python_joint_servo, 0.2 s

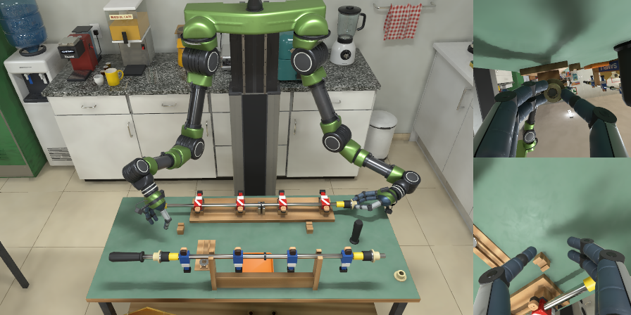R joints 27 17 98 43 -102 110, 559 -379 941, 7 1 -100, -56 -83 -5, 47, tips 0 -33 146, 12 32 147, -12 32 147. L joints 55 21 60 83 -105 145, 439 411 912, 0 -95 -32, 96 -9 26, 18, tips 0 21 145, 12 -15 146, -12 -14 147. Torso joints 654. Base. Camera 1513 -24 2022, -78 -4 -62, -2 100 -3
right.servo_j([0.478, 0.305, 1.706, 0.752, -1.776, 1.914])
right.gripper.move(0.047)
right.move_thumb(0.000, -0.033, 0.146)
right.move_index(0.012, 0.032, 0.147)
right.move_middle(-0.012, 0.032, 0.147)
left.servo_j([0.954, 0.361, 1.048, 1.443, -1.839, 2.535])
left.gripper.move(0.018)
left.move_thumb(0.000, 0.021, 0.145)
left.move_index(0.012, -0.015, 0.146)
left.move_middle(-0.012, -0.014, 0.147)
torso.move(0.654)
base.move(0.000, 0.000, 0.000)

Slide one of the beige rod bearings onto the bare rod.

right.move_middle(-0.012, 0.031, 0.146)
left.servo_j([0.923, 0.278, 1.207, 1.422, -1.809, 2.574])
left.gripper.move(0.003)
left.move_thumb(0.000, 0.014, 0.143)
left.move_index(0.012, -0.009, 0.144)
left.move_middle(-0.012, -0.008, 0.145)
